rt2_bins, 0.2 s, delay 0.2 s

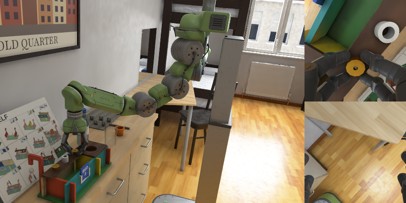R 161 -721 225, 34 -28 -90, -71 -71 -5, 126, tips 18 -74 147, 18 74 147, -18 74 147, -18 -74 147. L 447 527 114, 0 0 -100, 85 53 0, 14, tips 19 15 147, 18 -15 147, -18 -15 147, -18 15 147. Base. Camera -92 1393 686, 24 -92 -32, -96 -28 9

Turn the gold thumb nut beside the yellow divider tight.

0 128 128 128 128 128 128 0 128 128 128 128 128 128 128 128 128 128 128 128 128 128 128 128 128 208 227 128 128 128 128 128 128 128 128 128 128 128 128 128 128 128
